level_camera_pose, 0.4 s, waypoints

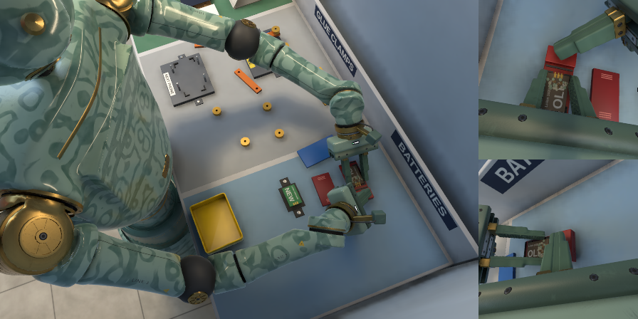R 250 871 283, 60 56 57, 40 41 -82, 0. L 236 879 329, 19 71 -67, -96 0 -27, 33. Base. Camera 1753, -7 91 41, 100 8 0
R562718321560556557540541418000 L559720332519571433404500473033 B500500500

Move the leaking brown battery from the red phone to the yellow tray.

R562719321559557557540540418000 L559718332520569430404500473027
